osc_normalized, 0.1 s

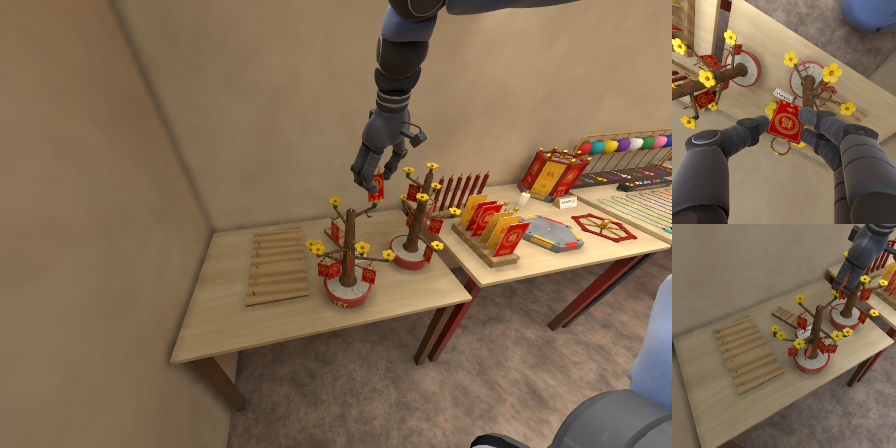R 623 -236 478, 26 -7 -96, -40 90 -17, 38, tips 0 -30 176, 15 27 178, -15 32 179. Base. Head -12 37. Camera 139 -24 727, 78 -16 -60, -21 -98 0

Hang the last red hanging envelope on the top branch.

[-0.065, 0.003, -0.138, -0.003, 0.009, -0.012, 0.70, 0.000, 0.000, 0.000, 0.000, 0.000, 0.000, 0.000, 0.000, 0.000, 0.000, 0.000, 0.000, 0.000, 0.000]
